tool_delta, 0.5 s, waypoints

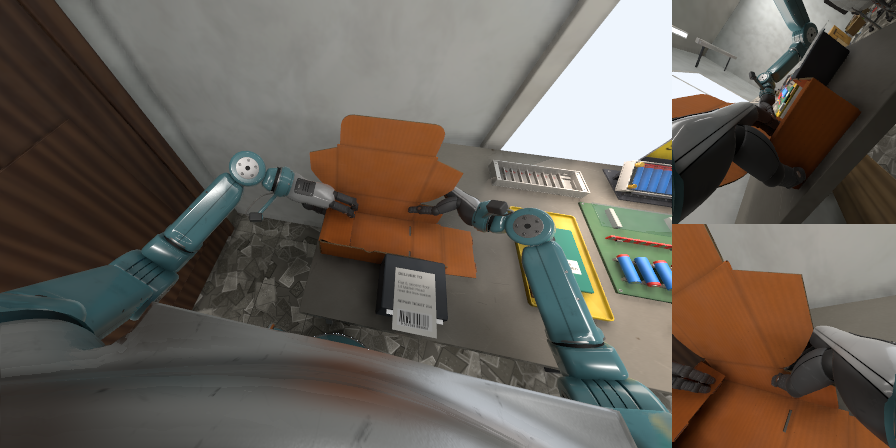R 188 450 314, -87 49 3, 10 10 99, 0, tips 15 39 124, 24 51 124, 3 50 125. L 2 464 307, 47 87 14, -86 42 28, 58, tips 15 -13 124, 21 -86 126, 4 -87 125. Base. Camera 1303, 0 86 51, 100 0 0

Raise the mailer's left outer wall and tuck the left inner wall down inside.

R498499503501500501500t498532483i496487493m503483489 L503511508467496501487t501492500i500507500m500505500 B500500500
